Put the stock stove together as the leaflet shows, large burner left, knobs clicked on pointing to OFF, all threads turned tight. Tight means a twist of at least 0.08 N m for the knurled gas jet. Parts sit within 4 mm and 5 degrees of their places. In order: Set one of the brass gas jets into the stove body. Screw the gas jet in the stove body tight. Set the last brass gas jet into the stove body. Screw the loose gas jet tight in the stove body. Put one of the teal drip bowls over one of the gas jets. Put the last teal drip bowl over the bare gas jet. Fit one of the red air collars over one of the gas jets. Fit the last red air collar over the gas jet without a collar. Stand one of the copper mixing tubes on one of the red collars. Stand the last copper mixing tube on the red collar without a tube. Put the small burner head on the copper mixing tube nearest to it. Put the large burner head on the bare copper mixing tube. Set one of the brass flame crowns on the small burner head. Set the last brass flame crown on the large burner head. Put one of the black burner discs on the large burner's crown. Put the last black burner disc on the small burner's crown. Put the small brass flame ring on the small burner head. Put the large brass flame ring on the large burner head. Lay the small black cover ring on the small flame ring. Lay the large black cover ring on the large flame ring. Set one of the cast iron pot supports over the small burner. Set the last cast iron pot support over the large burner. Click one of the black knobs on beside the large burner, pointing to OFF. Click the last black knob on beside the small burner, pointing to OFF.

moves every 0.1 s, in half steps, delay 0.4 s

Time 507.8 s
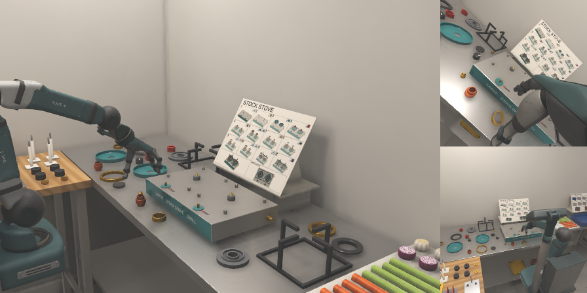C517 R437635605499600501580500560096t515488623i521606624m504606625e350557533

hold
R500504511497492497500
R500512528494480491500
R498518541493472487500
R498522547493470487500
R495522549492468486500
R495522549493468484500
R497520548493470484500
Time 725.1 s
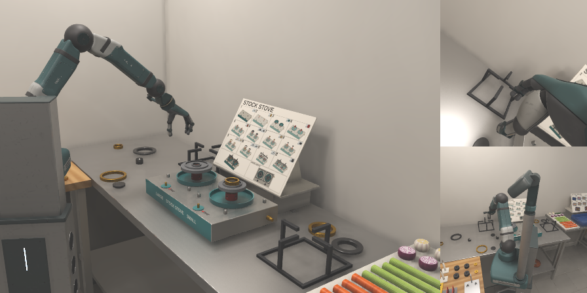C517 R452629721496600506583500556063t515508624i524586625m507586625e376528652

B500500560
B500500554
R500500500 B500500546
B500500538
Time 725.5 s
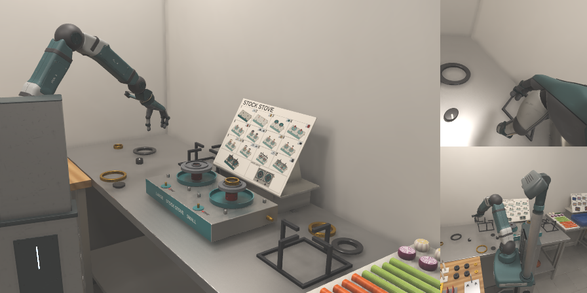C517 R425629742495600505569500573063t515508624i524586625m507586625e366528658

B500500529
R500500500 B500500520
B500500510
R503500500
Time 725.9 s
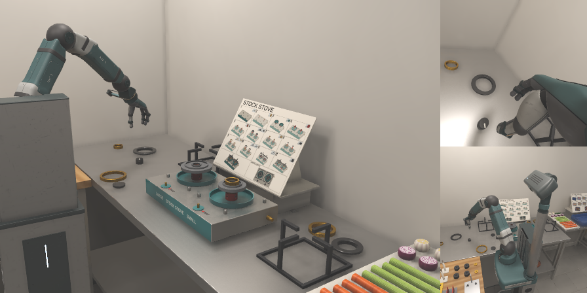C517 R404629753494600504557500582063t515508624i524586625m507586625e358528661

hold
R500500500
hold
hold
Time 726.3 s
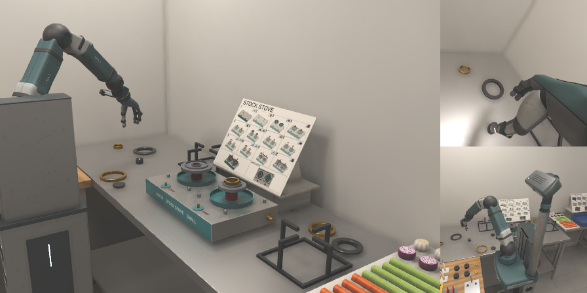C517 R399629755494600504554500584063t515508624i524586625m507586625e356528661

R491512517500496500500
R481524538499492499500
R473536558499488499500
R464544569500486497500
R460550576500484497500
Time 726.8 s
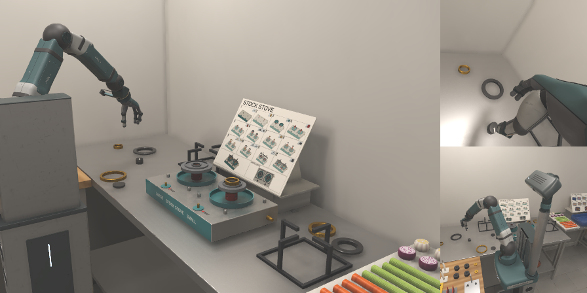C517 R399630756494600504553500585063t515508624i524586625m507586625e356528662

R458550580500484497500
R457550582500484497500
R457550579500486497500
R457550579500486497500
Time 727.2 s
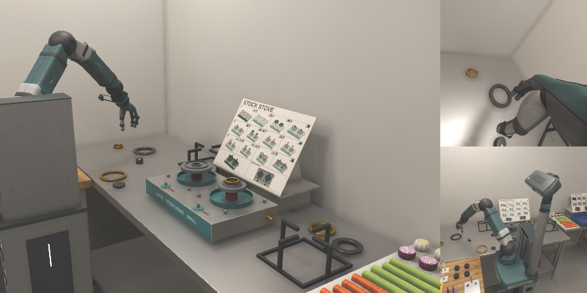C517 R392639770495600502544500590063t515508624i524586625m507586625e357537674

R458550580500486497500
R458552580500486497500
R457550579501486496500
R458548577503488497500
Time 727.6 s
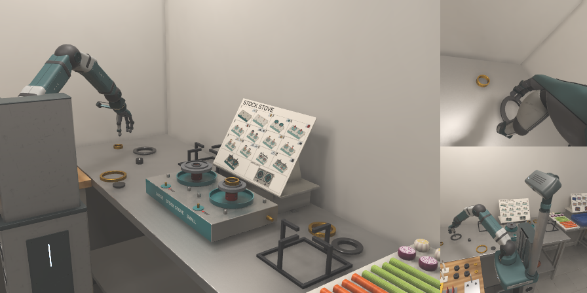C517 R383650787497600500534501594063t515508624i524586625m507586625e356551687

R461546572503490497500
R470536558501492499500
R478524541501494499500
R487512521
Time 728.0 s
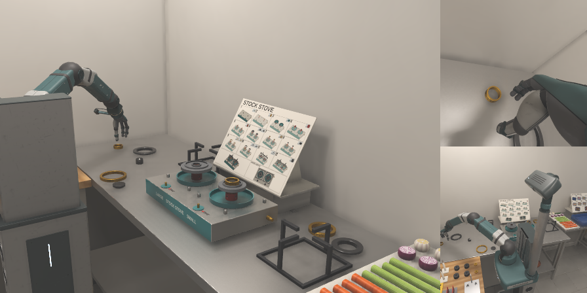C517 R374661804499600499524501597063t515508624i524586625m507586625e353571698

R496504507
hold
hold
R500514500
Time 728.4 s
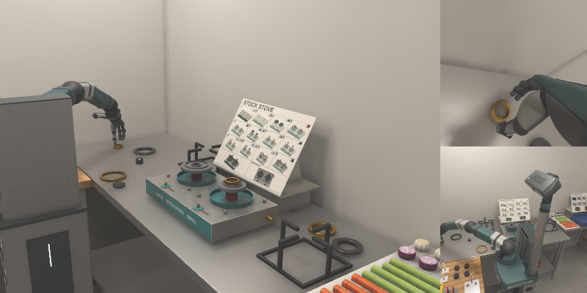C517 R369667814500600499520501598063t515508624i524586625m507586625e351586702

R500528500t500505500i500495500m500495500
R500530500
R500526500t500505500i500495500m500495500
R500514500t500504500i500495500m500495500
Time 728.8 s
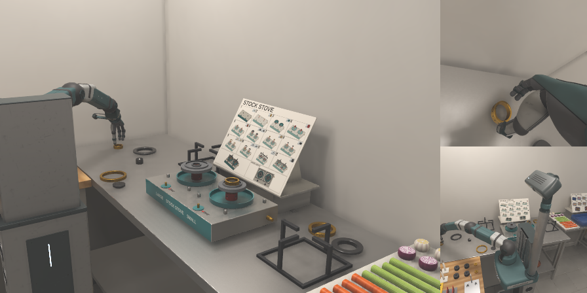C517 R369668814500600500520500598063t515508624i524586625m507586625e351587702

R500508500t500504500i500495500m500495500
Rt500504500i500495500m500495500
Rt500504500i500495500m500495500
Rt500504500i500495500m500495500
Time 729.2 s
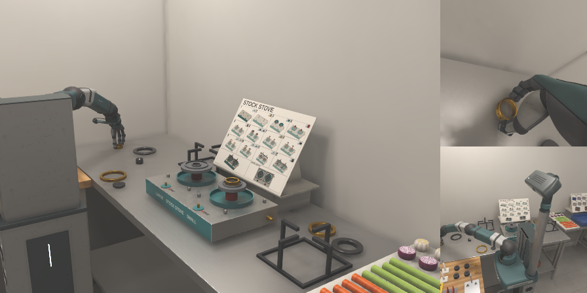C517 R369673814500600500520500598052t515513624i524580625m507581625e351591703

Rt500499500i499500500m500494500
Rt500503499i500499499m500499499
Rt500508499i500497499m500498499
Rt501513498i500495499m500497498
hold
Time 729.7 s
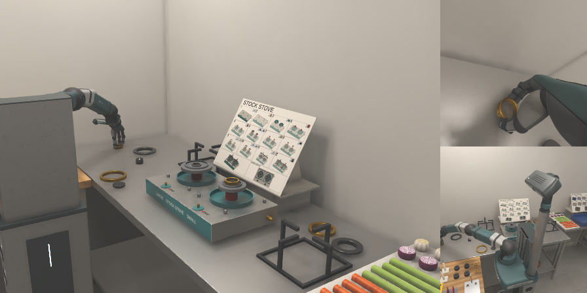C517 R370673814500600500520500598045t515515625i524575626m507574626e351592703

Ri499494500m500495499
hold
R500496500
R500478500
R503456497
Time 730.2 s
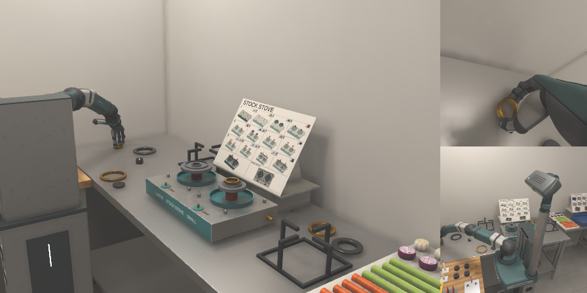C517 R370674814500600500520500598043t515517624i524575625m507575625e351592703

R513440485
R527434471500504500500
R546438452500508500500
R560446438500512500500
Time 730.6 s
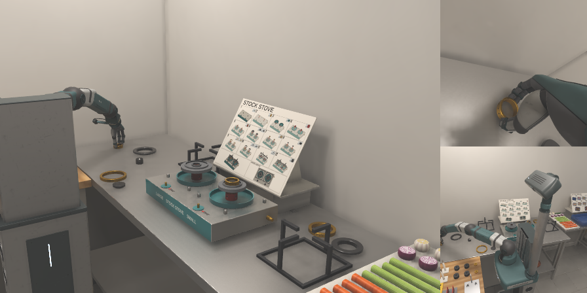C517 R370670814500600500520500598042t515517624i524575626m507574625e351588702

R564452434499512501500
R563458438499512501500
R551468449499510501500
R538478462497506500500
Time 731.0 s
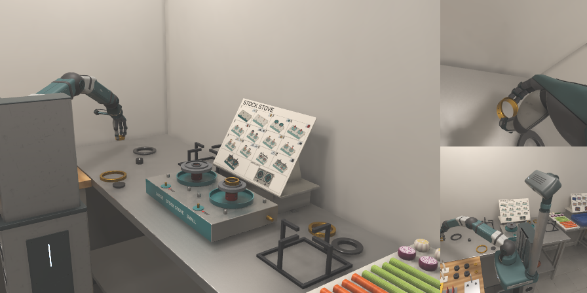C517 R377657806500600501524499597042t515517624i524575626m507574625e355568697

R523490480497504500500
hold
R500498500500500500500
R500498500
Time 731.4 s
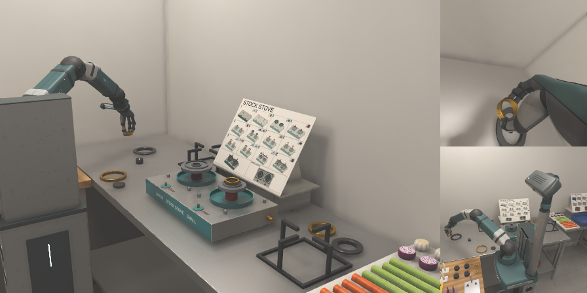C517 R389649794500600501532499595042t515517624i524575626m507574625e359557690

hold
B496500500
R500500500 B488500501
B480500501
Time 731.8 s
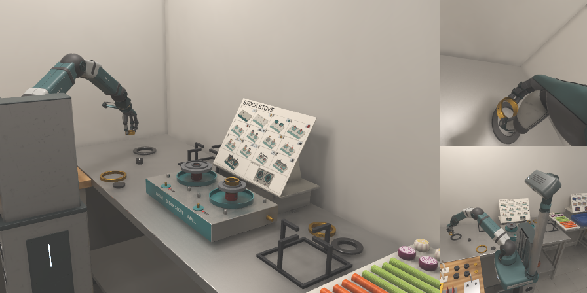C517 R390648792500600500533500594042t515517624i524575626m507574625e359556689

B472500500
B464500500
B457500501
B450500501
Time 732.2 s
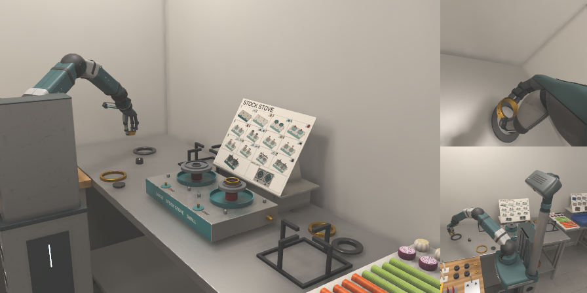C517 R392649790500600500533500594042t515517624i524575626m507574625e361556685

B445500501
B440500501
B436500501
B432500501
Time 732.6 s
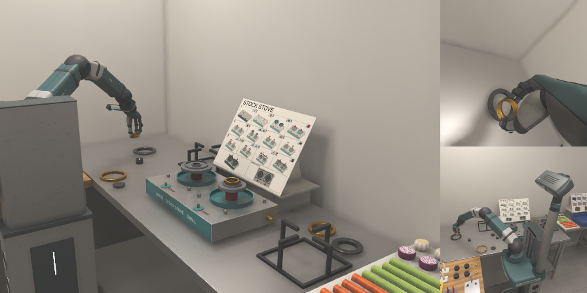C517 R401648776500600500533500595042t515517624i524575626m507574625e371556670

B431500501
B430500501
B430500501
B431500501
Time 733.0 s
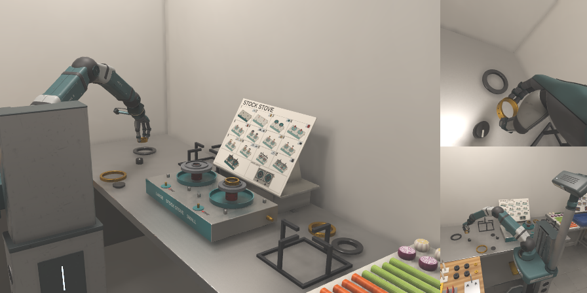C517 R416648754500600500532500595042t515517624i524575626m507574625e387556647

B433500501
B436500501
B440500501
B445500501
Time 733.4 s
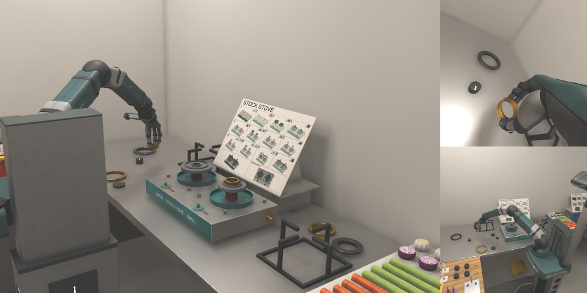C517 R432648728500600500532500595042t515517624i524575626m507574625e404556622

B451500501
B457500500
B464500500
Rt501510499i499493499 B472500500
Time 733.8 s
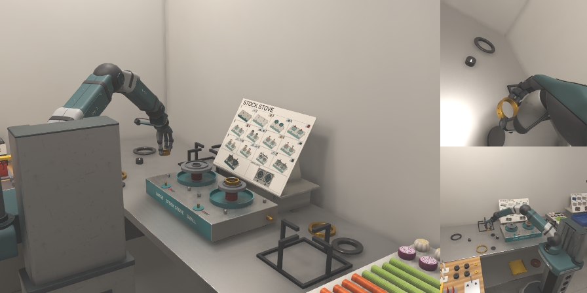C517 R447648706500600500532500595042t515517624i524575626m507574625e418556600

B480500500
B488500500
hold
hold
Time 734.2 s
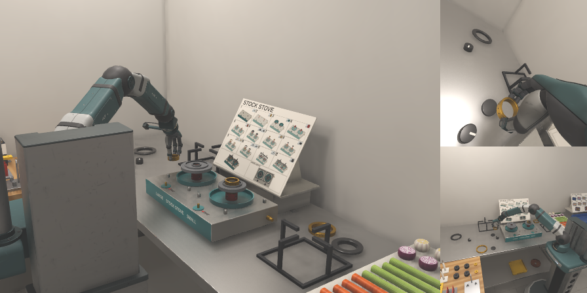C517 R457648691500600500532500595042t515517624i524575626m507574625e427556587

hold
hold
hold
hold
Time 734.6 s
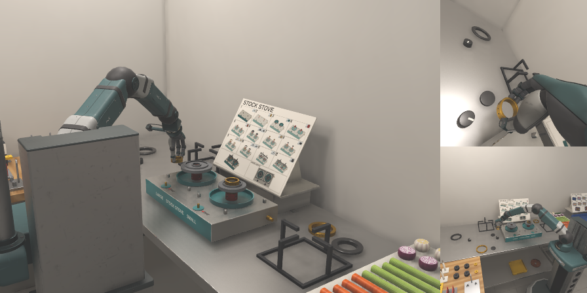C517 R459648688500600500532500595043t515517624i524575626m507574625e429556584

R501478496
R506454489500502500500
R520438469501506501500
R534438447501510501500
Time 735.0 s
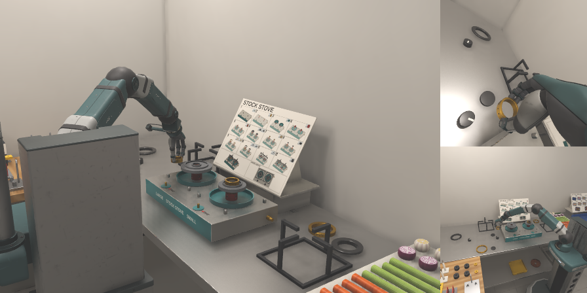C517 R459648688500600500532500595043t515517624i524575626m507574625e429556584

R546448430501514501500
R550460420500516503500
R556472414500518503500
R557482413501518501500
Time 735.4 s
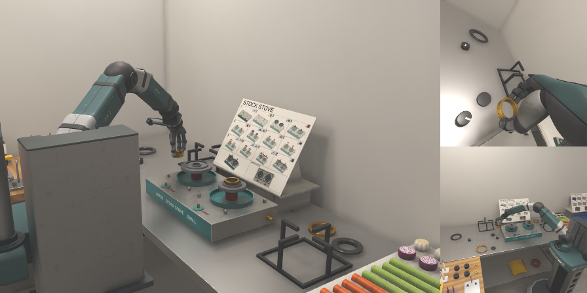C517 R462638683499600501535499594042t515517624i524575626m507574625e429547578

R556496414501518501500
R550508423500516503500
R533524451499510501500
R514536480
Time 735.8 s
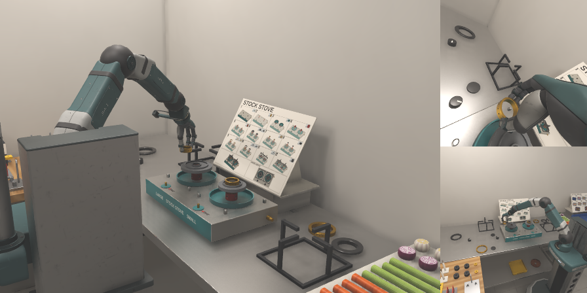C517 R473631666498600502546499589042t515517624i524575626m507574625e431536566

R506526494
R504508499
hold
hold
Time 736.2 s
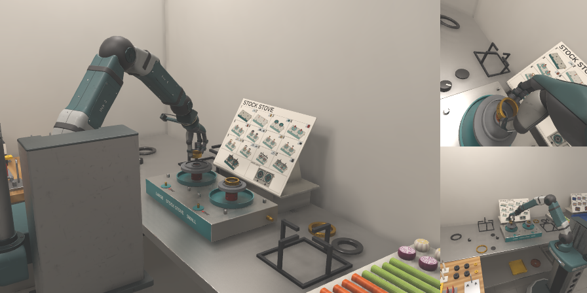C517 R481634653497600503555499584042t515517624i524575626m507574625e433534562

R500506500501502501500
R500512500
R500512500
R500510500
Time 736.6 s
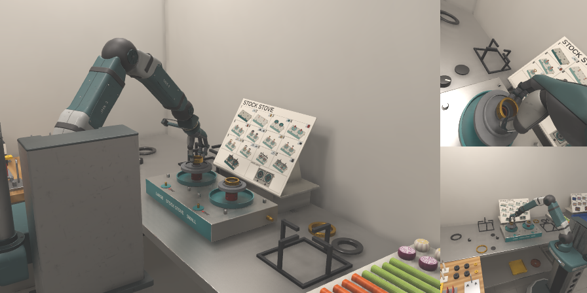C517 R482636652498600503555499584042t515517624i524575626m507574625e434534562

R499508499
R499508499
hold
hold
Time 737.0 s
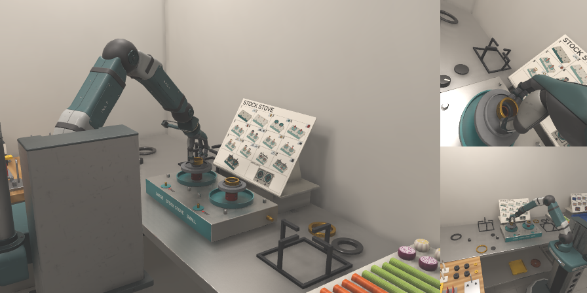C517 R482638653497600503555499583042t515517624i524575626m507574625e434535563

hold
R501500501
hold
hold
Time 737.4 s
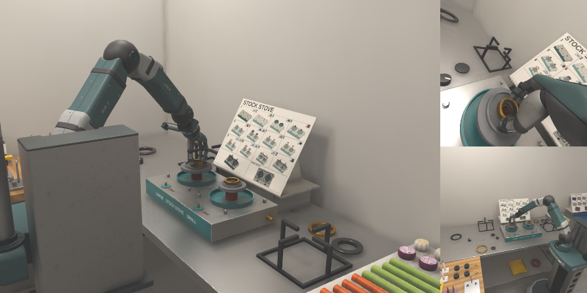C517 R482640652497600503555499583042t515517624i524575626m507574625e435535563

R500500500t501508499i499495499m500497499
Rt500503500i500498500m500499500
Rt500499500i500501500m500501500
Rt500497500i500503500m500503500
Rt500495500i500505500m500505500
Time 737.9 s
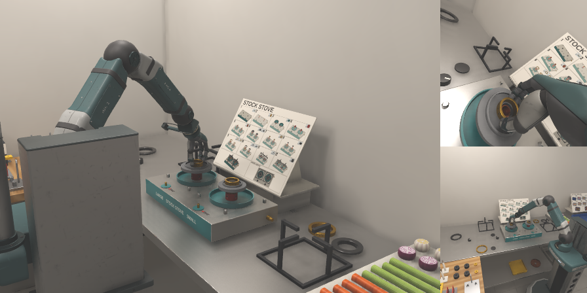C517 R482640653497600503555499583043t516517624i524574626m507574625e435536564

Rt500492500i500510500m500509500
Rt500496500i500507500
hold
Rm500501500
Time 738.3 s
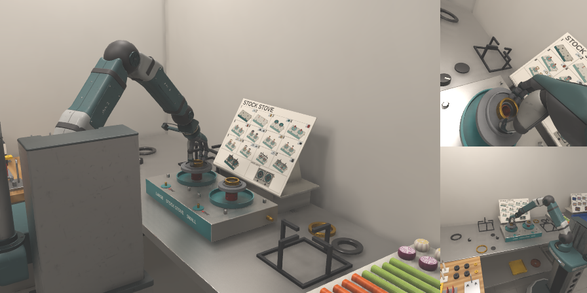C517 R482640653497600503555499583048t515514624i524577626m507577626e435536564

hold
Ri500500499
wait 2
R499478501t500496500i500504500m500504500
R496460507
R480460531500494500500
R466472559499488499500
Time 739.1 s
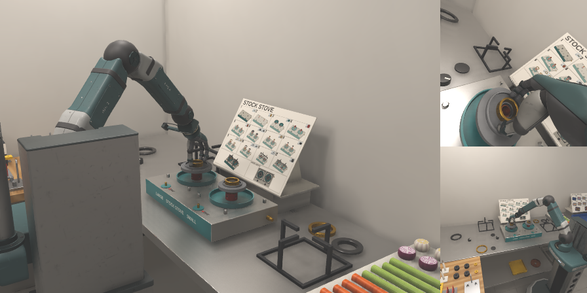C517 R482640653497600503555499583059t515509624i524583625m507584626e435536564

R454488579499484499500
R450502586499482499500
R448508587499482499500
R447512586500484497500
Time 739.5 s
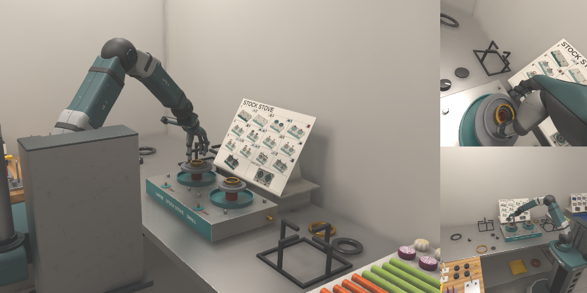C517 R479633657497600503553499585066t515506624i524587625m507587626e432535564

R447516586500484497500
R447524583500486497500
R451538579500486500500
R456554572500488500500
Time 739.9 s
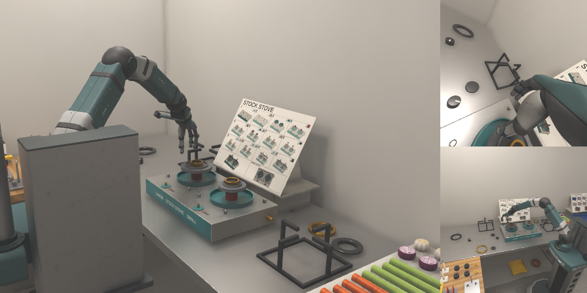C517 R469633676498600501541500591066t515506624i524587625m507587626e430544575

R464572558501490499500
R473584544501492499500
R481588527
R491588514
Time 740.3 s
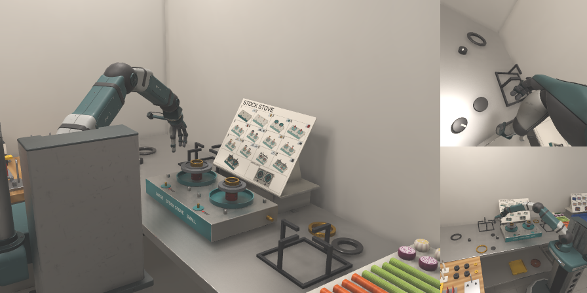C517 R458640693499600500531501595066t515506624i524587625m507587626e428560587

R497570506
R499548501
R499526499
hold
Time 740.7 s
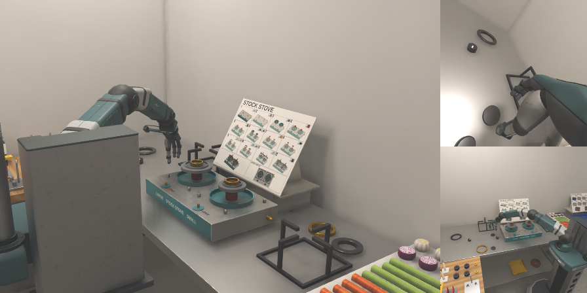C517 R453658701500600499526501596066t515506624i524587625m507587626e427576593

hold
hold
R501514499
R501530499t500505500i500494500m500495500
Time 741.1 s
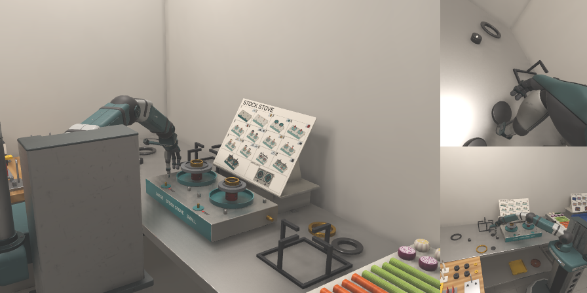C517 R453667702500600500527500596066t515506624i524587625m507587626e428580594

R500532500
R500524500t500505500i500494500m500495500
R500516500t500505500i500495500m500495500
R500508500t500504500i500495500m500495500
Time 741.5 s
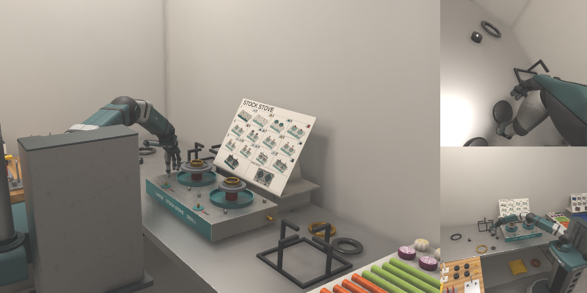C517 R453670701500600500527500596065t515506624i524586625m507587626e428582595

Rt500504500i500495500m500495500
R500500500t500504500i500495500m500494500
Rt500504500i500501500m500494500
Rt500499500m500498500
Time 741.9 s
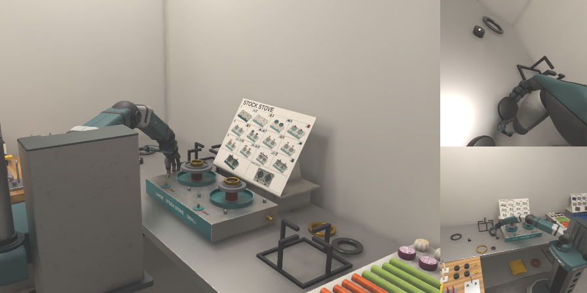C517 R453674702500600500527500596052t515513624i524579625m507580626e428584595

Rt500504500i500498500m500499499
Rt500508499i500495500m500497499
Rt500512498i499494499m500495498
Rt500511499
R500500500t501511499i499494500m499493499
Ri500494500
R500496500
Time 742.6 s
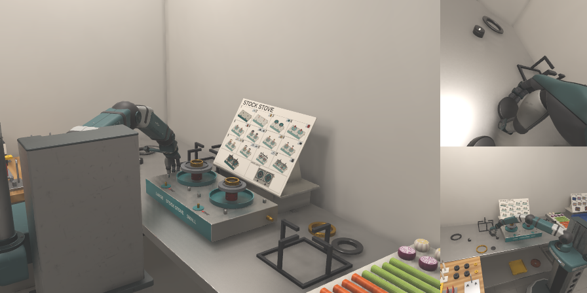C517 R453674702500600500527500596046t515515624i524576625m507576625e428584595

R500478500
R500454500
R500430500
R501414496
R506404489
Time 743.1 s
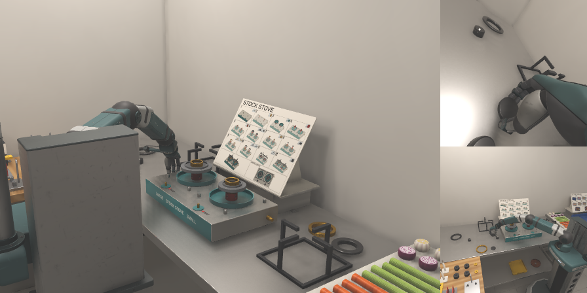C517 R453672702500600500527500596046t516515624i524576626m506575626e428583595

R511398477500502500500
R523404461500504500500
R533414445500506500500
R542432431499510501500
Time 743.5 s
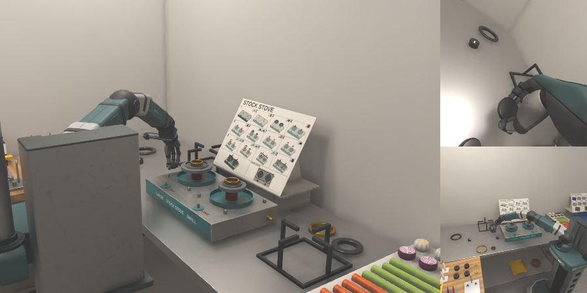C517 R454655701500600500527500596046t516515624i524576626m506575626e427571592

R549448418499512501500
R553462411497512500500
R556472408497514500500
R557478407499514501500t500512498i499495499m501495498
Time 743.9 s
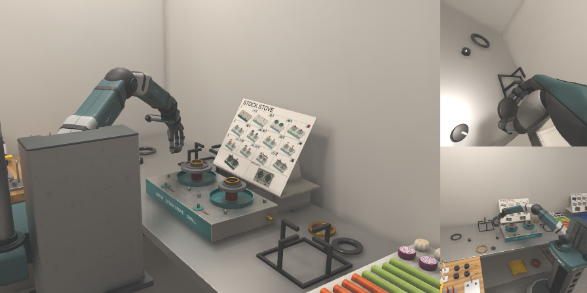C517 R460637689500600501532499595046t516515624i524576626m506575626e428553582

R556484408499514501500
R554492410499516501500
R552506418499514501500
R536524445499508499500
